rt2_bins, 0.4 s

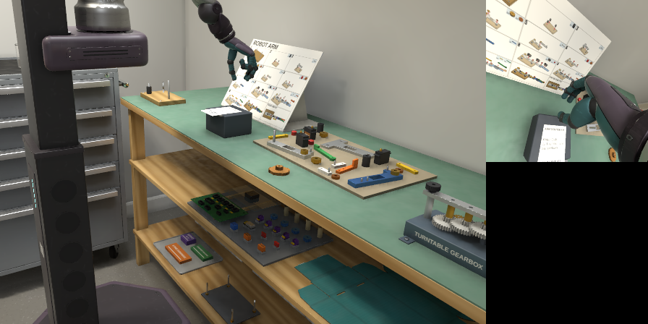R 531 67 1027, -1 1 -100, 96 -29 -1, 27, tips 15 26 124, 24 68 125, 6 68 125, -10 40 66, -21 39 60. Base. Camera -315 -1199 1301, 53 77 -36, 83 -55 4

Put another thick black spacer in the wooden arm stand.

0 143 53 128 128 128 93 183 128 128 128 128 128 128 128 128 128 128 128 128 128 128 128 128 128 128
